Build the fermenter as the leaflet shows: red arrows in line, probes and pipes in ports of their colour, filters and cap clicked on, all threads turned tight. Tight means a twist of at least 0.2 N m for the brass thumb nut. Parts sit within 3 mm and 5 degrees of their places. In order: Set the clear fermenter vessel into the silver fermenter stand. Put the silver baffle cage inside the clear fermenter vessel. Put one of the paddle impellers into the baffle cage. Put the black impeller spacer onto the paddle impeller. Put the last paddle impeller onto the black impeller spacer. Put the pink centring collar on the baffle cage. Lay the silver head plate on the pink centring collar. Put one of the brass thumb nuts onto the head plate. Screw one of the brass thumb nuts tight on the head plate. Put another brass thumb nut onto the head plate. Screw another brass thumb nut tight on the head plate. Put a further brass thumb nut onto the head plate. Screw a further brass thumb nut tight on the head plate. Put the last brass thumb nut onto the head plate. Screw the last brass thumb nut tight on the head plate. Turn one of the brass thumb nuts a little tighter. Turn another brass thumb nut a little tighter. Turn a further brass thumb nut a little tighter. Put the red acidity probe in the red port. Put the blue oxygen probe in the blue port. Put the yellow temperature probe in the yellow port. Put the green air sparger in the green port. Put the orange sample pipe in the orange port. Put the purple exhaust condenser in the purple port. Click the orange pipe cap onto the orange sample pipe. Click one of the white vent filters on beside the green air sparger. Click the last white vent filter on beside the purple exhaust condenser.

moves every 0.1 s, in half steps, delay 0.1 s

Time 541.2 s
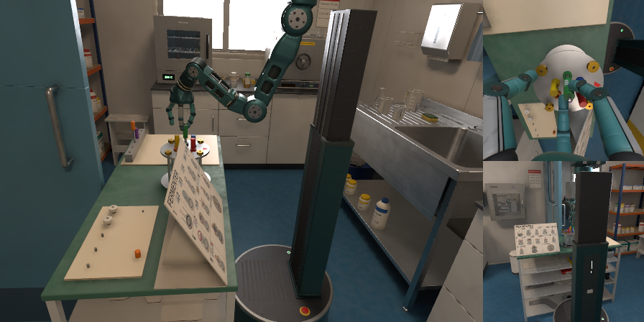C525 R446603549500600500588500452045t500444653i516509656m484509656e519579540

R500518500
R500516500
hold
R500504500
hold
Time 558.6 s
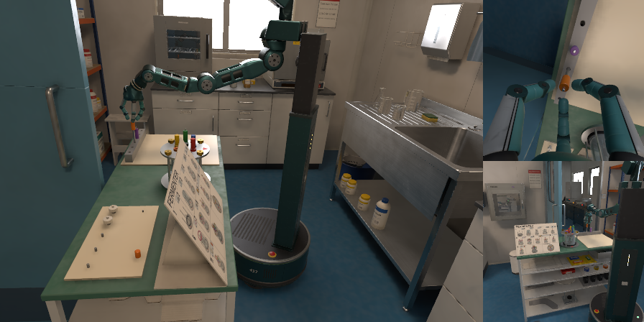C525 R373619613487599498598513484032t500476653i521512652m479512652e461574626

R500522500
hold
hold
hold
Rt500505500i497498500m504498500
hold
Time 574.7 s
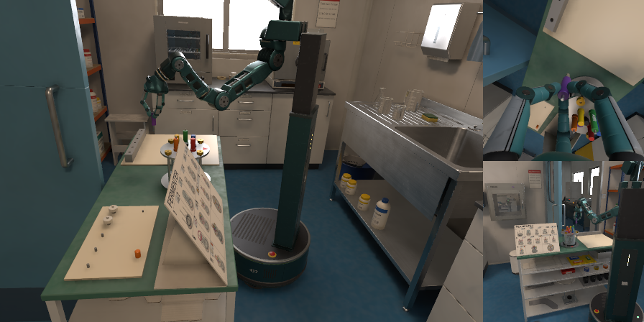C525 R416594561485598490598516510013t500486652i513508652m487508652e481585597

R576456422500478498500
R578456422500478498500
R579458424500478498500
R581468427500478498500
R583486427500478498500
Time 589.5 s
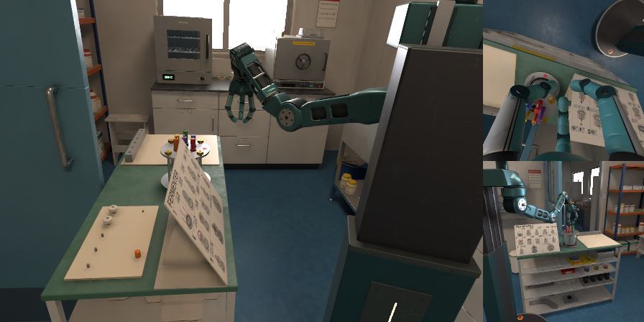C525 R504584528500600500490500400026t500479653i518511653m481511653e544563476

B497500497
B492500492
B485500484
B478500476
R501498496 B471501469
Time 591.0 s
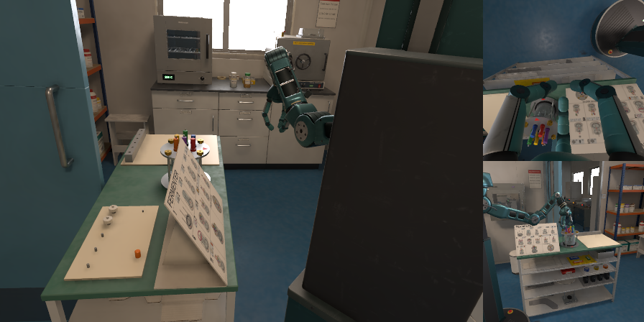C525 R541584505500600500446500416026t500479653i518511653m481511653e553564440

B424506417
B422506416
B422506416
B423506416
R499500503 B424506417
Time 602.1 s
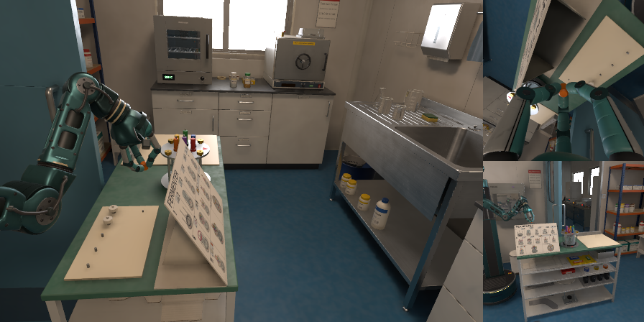C525 R439590438510596528403516480009t500487652i512507652m490506652e405582372

R510474528487462494500
R510474528484464497500
R511476526482464500500
R510478525479466503500
R510482525479468503500
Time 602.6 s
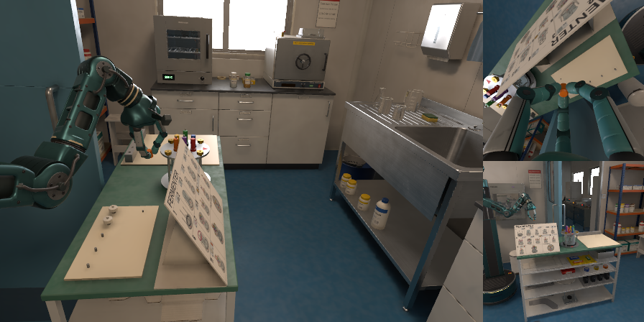C525 R441584444506598516414513451009t500487652i512507652m490506652e409573377

R508488524478468504500
R508494521482470505500
R507498517488478505500
R505500510493486502500
R502500504
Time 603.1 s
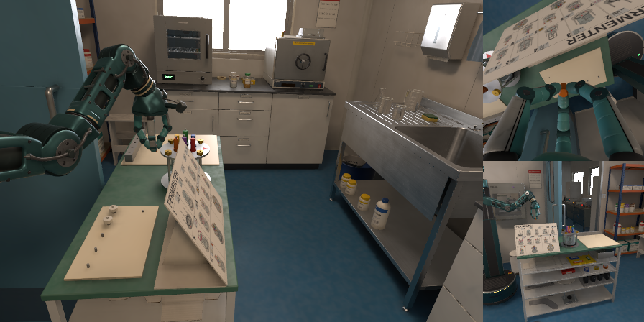C525 R443582449500600500429500430009t500487652i512507652m490506652e413557382

R500500500500498500500
hold
hold
B502500499
B509500495
B520500490
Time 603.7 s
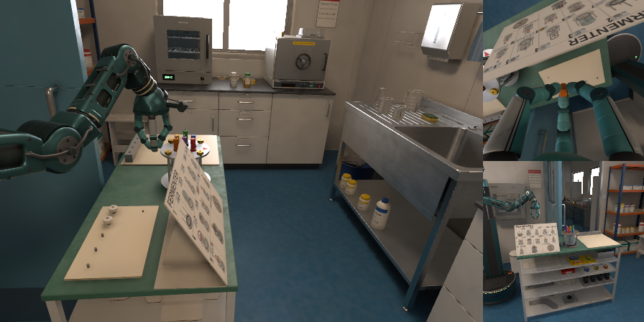C525 R444582449500600500429500429009t500487652i512507652m490506652e414557382

B532500485
B542499480
B551499475
R508502499 B558499472
B564498470
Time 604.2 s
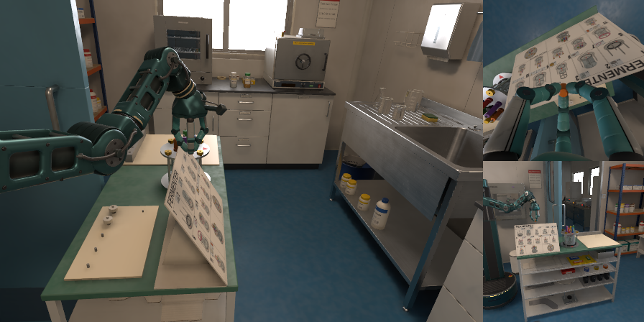C525 R478582448500600500424500435009t500487652i512507652m490506652e443557383

B568498465
B571498464
B572498465
B571498464
B568498466
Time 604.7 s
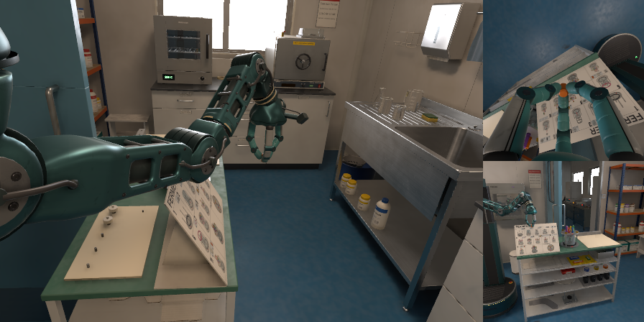C525 R531582439500600500416500445009t500487652i512507652m490506652e488557379

B564498468
B558498471
B550499475
B541499481
Ri470481475m530482475 B531499485
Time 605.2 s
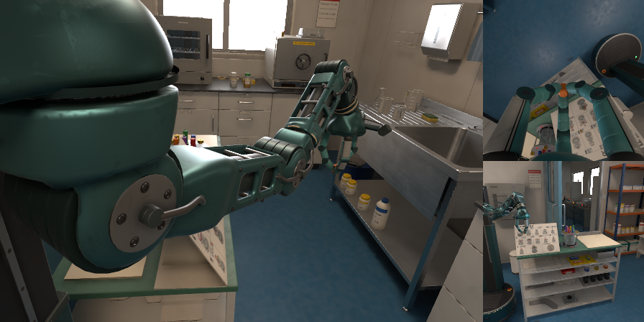C525 R572583427500600500411500454009t500487652i512507652m490506652e523557372

R492496503 B520499490
B509500496
B504500502
B506500507
B511500513
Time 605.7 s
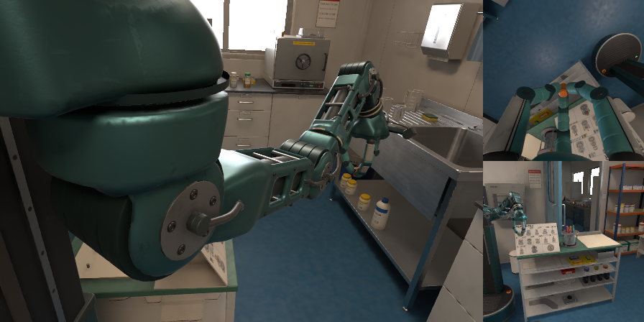C525 R578582426500600500411500455009t500487652i512507652m490506652e529557371

B517500520
R508504497 B523500526
R504502500i470481475 B529500533
R499502502i470481475 B533501539
Ri470481475 B538501546
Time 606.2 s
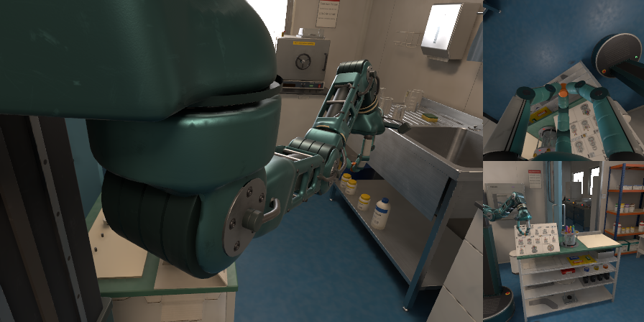C525 R579582436500600500415500447009t500487652i512507652m490506652e535557376

Ri470481475 B542502550
Ri470481475 B547502555
Ri470481475 B551503560
R502500501i470481475 B556503564
Ri470481475 B559504569
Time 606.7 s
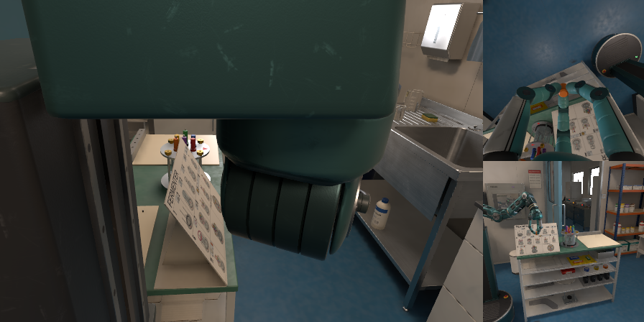C525 R576582453500600500426500433009t500487652i512507652m490506652e543557386

Ri470481475 B563504572
Ri470481475 B566505576
Ri470481475 B569505578
Ri470481475 B572506582
R500502503i470481475 B574506584
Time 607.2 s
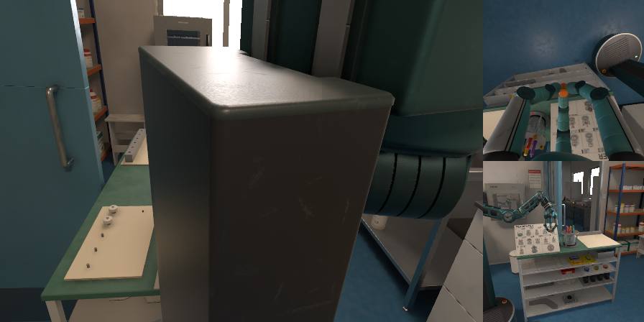C525 R567582479500600500446500416009t500487652i512507652m490506652e551557405

Ri470481475 B576507586
Ri470481475 B577507586
Ri470481475 B579507587
Ri470481475 B579507587
Ri470481475 B580507589
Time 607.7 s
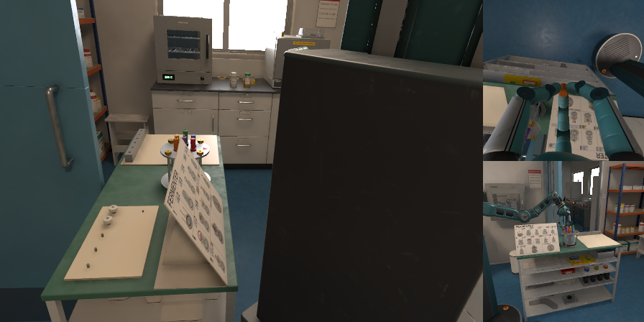C525 R544582508500600500478500402009t500487652i512507652m490506652e555557436

R498500501i470481475 B580507589
Ri470481475 B580507589
Ri470481475 B579507588
Ri470481475 B578507587
Ri470481475 B576507585
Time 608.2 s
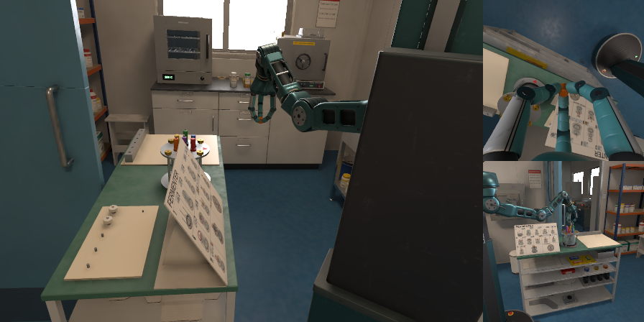C525 R520582525500600500507500400009t500487652i512507652m490506652e552557456

Ri470481475 B574507583
Ri470481475 B572506580
Ri470481475 B570506577
R500500500i470481475 B568506575
Ri470481475 B565506572
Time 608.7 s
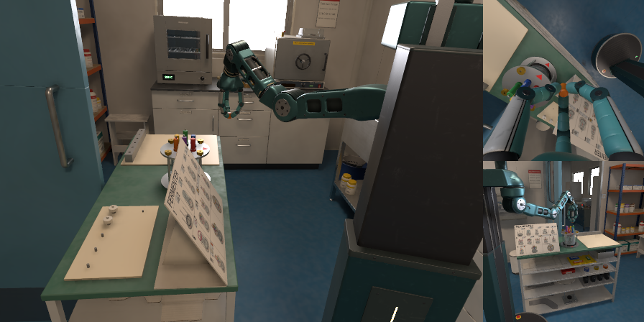C525 R487582535500600500538500408009t500487652i512507652m490506652e538557482

Ri470481475 B561505566
Ri470481475 B557504561
Ri470481475 B554504556
Ri470481475 B550503552
R500500500i470481475 B545503546
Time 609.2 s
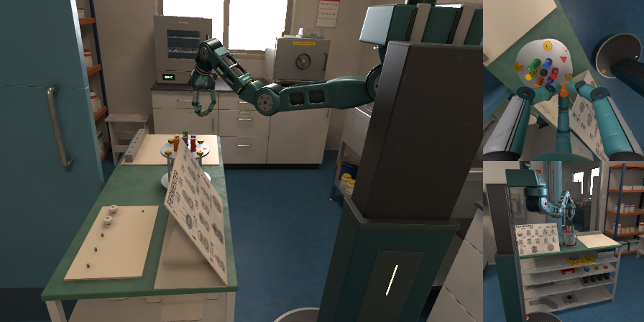C525 R464582535500600500557500418009t500487652i512507652m490506652e527557493

Ri470481475 B540502540
Ri470481475 B535502535
Ri470481475 B531501529
R502498497i470481475 B526501524
R503498500i470481475 B520501517
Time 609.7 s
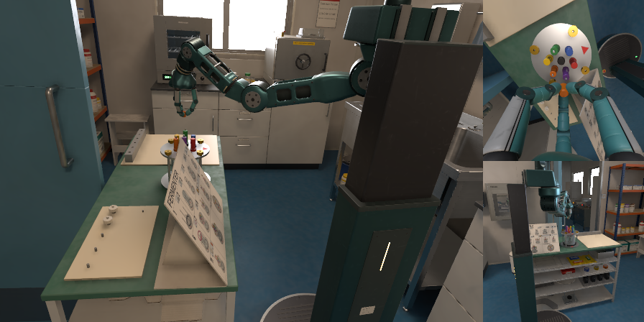C525 R448582533500600500569500428009t500487652i512507652m490506652e515557502

Ri470481475 B515501513
Ri470481475 B510501508
Ri470481475
Ri470480475m530482476
R501498499i470480475
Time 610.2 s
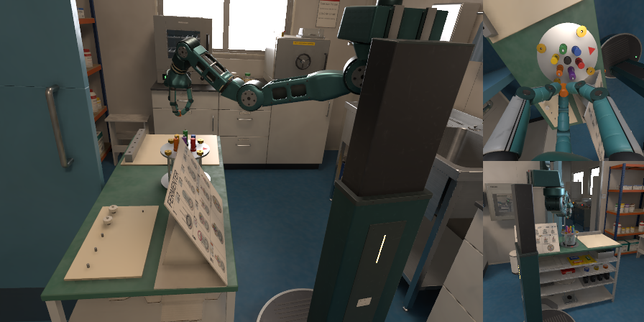C525 R445582534500600500571500430009t500487652i512507652m490506652e513557505

Ri470480475
Ri470480475
Ri470480475
Ri470480475
Ri470480475
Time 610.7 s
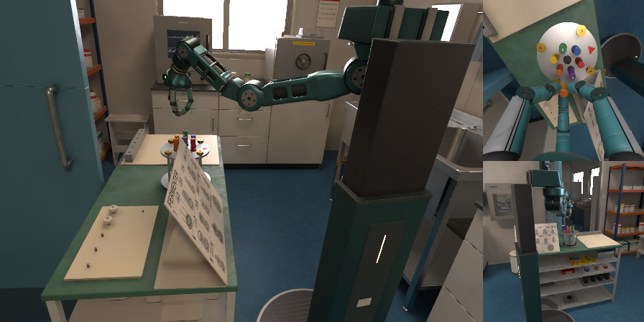C525 R445582534500600500571500430009t500487652i512507652m490506652e513557505

Ri470480475
Ri470480475m530482476
Ri470480475m530482476
R499504501500498500500i470480475m530482476 B500500500
R496514499500494500500i470480475m530482476
R491528498500490500500i470480475m530482476
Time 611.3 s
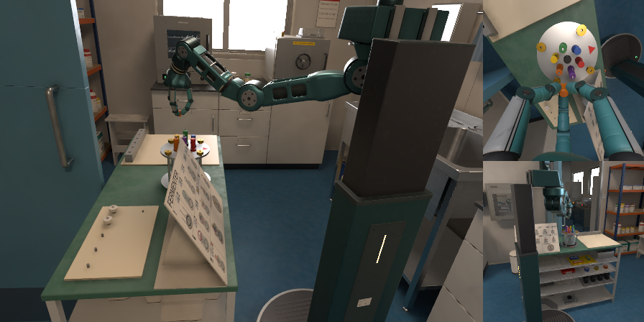C525 R445583533500600500572500431009t500487652i512507652m490506652e513558504

R486546495500484500500i470480475m530482476
R486556495500482500500i470480475m530482476
R490552496500486500500i470480475m530482476
R493536499i470480475m530482476
R497516500i470480475m530482476
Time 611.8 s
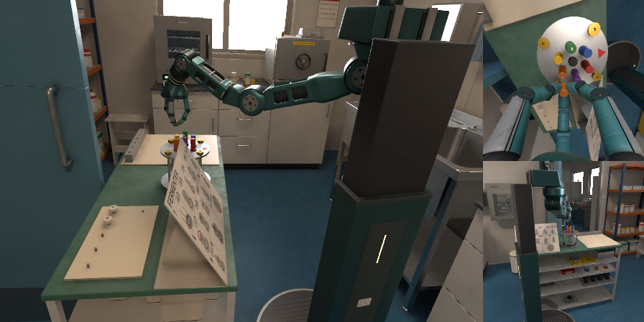C525 R442594532501600500580500440009t500487652i512507652m490506652e514562504

Ri470480475m530482476
Ri470480475m530482476
Ri471480475m530482476
R500506500i471480475m530482476
R500524500499498501500i471480475m530482476
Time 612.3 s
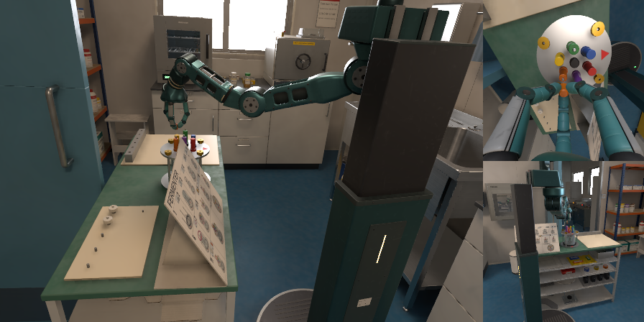C525 R442596532500600500580500440009t500487652i512507652m490506652e514562504

R500536500i471480475m530482476
R500534500i471480475m530482476
R500524500i471480475m530482476
R500522500i471480475m530482476
R500524500i471480475m530482476
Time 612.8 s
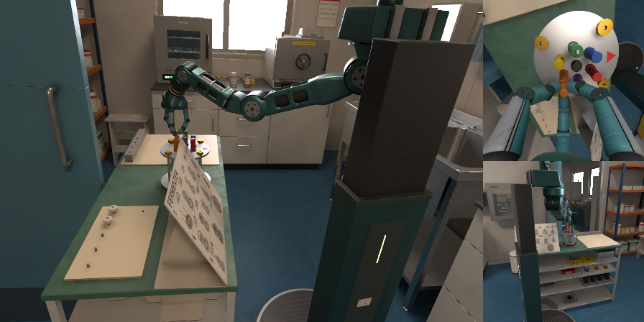C525 R442603532500600500580500441009t500487652i512507652m490506652e516566504

R500528500i471480475m530482476
R500528500i471480475m530482476
R503526500i471480475m530482476
Ri471480475m530482476
Ri471480475m529482476
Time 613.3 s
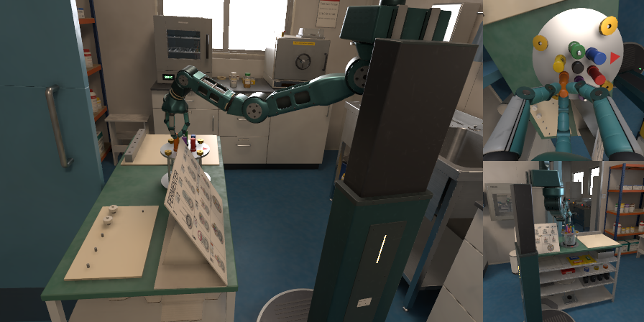C525 R442605532498600500580502441009t500487652i511507652m490506652e516567504

Ri471480475
R501522501i471480475
R501514501i471480475
R500508500i471480475
R500502500i471480475
R501498501i471480475
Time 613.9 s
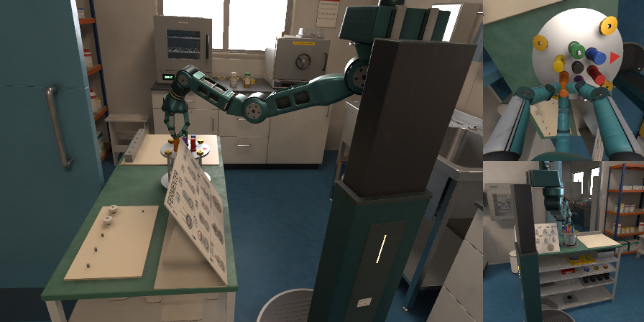C525 R441605532499600500580501441009t500487652i512507652m490506652e516567504

R501498501i471480475
Ri471480475
R500498500t501525484i471480475
Rt501525484i471480475
Rt500516491i481487487m519489487
Rt500503499i496497499m504498499
Rt500499500i501500500m499500500
Rt500499500
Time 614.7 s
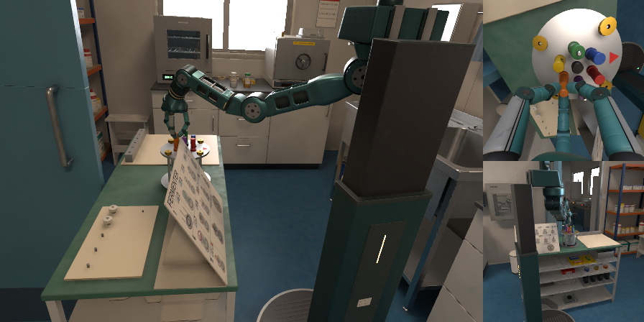C525 R441605532500600500580500441011t500486652i513507653m489506653e516567504

Rt500499499i501501499m499501499
Rt500498499i501501499m498501499
Rt500494500i505503500m493504500
hold
Rm496503500
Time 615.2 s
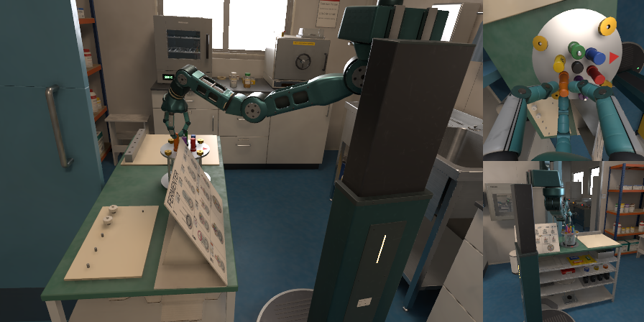C525 R441605532500600500580500441023t500479652i517510652m483510653e516567504

Rt500499500i501501500
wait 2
R500476500
R500450497
R497422486500498500500
R496414472501496499500
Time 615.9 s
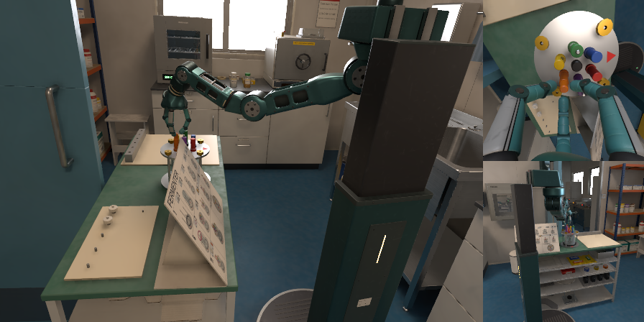C525 R441600532499600500580500441026t500479652i518511652m482511652e515565504

R494422468501494499500
R494446471
R496472483
hold
hold
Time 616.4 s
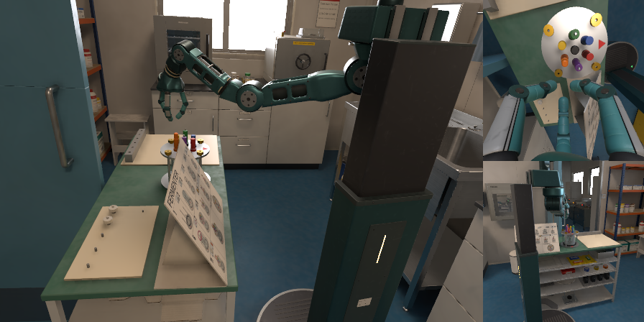C525 R440584526500600500582500443026t500479652i518511652m482511652e512557501

hold
R500498500
B498500497
B494500493
B488500487
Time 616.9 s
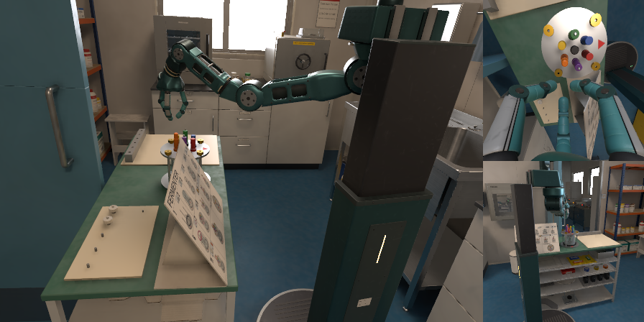C525 R440584526500600500582500443026t500479652i518511652m482511652e512556501

B483500482
B478500477
R503498497 B474501472
B470501466
R502500501 B465501462
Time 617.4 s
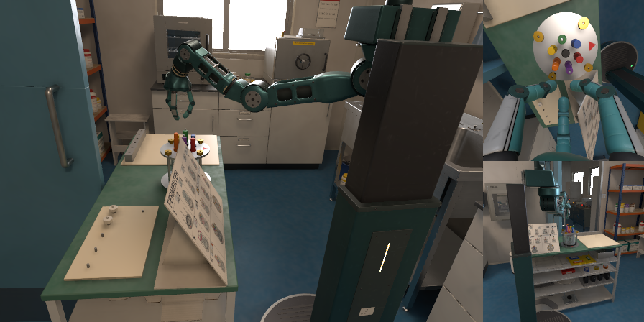C525 R449584529500600500577500436026t500479652i518511652m482511652e518556497

B460501458
B456502451
R501498498 B452502445
B448503442
B445503438
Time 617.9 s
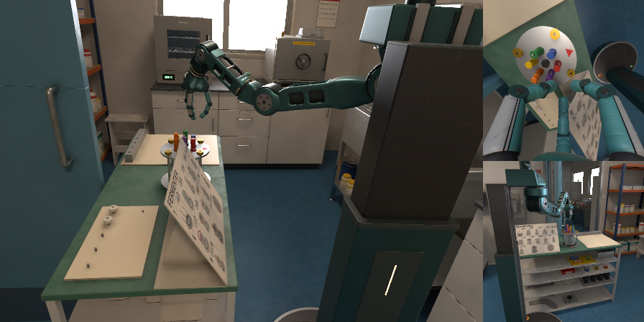C525 R464584531500600500566500425026t500479652i518511652m482511652e527556490

B442504434
B438504431
B434504427
B432505424
B430505420
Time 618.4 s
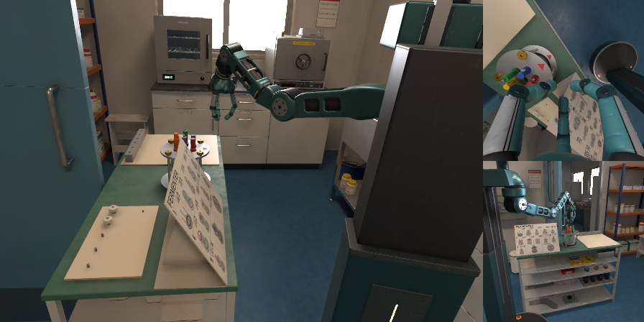C525 R490584530500600500545500410026t500479652i518511652m482511652e542556472

R500500500 B427506418
B425506417
B424506414
B423507414
B422507412
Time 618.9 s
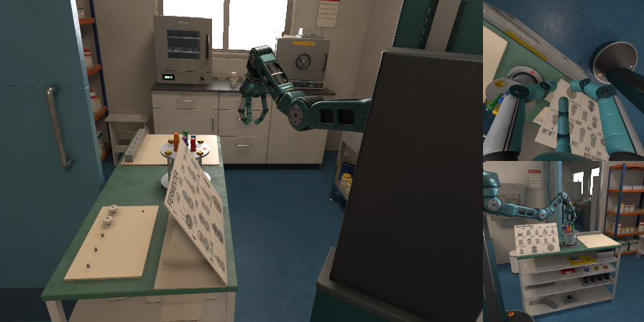C525 R519584520500600500516500401026t500479652i518511652m482511652e551556449

B420507412
B420507412
B420507410
B421507411
R501502502 B421507412
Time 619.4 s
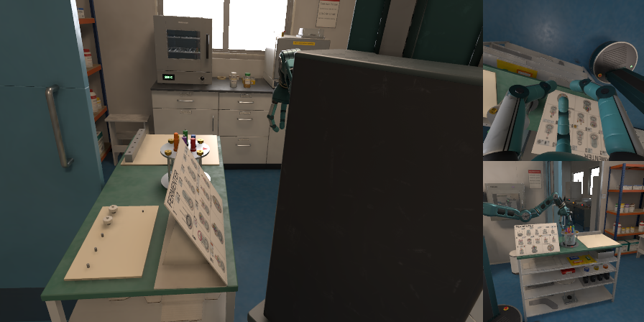C525 R543584503500600500487500401026t500479652i518511652m482511652e553556429

B421507412
B422507413
B424507416
B426507419
B428506422
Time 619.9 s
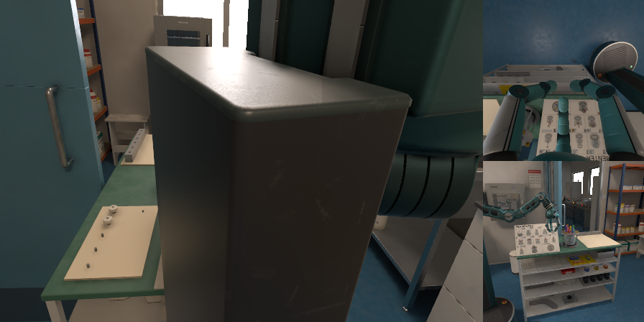C525 R563584477500600500456500410026t500479652i518511652m482511652e549557403

B430506425
B432505428
R499500502 B435505431
B438504434
B442504438
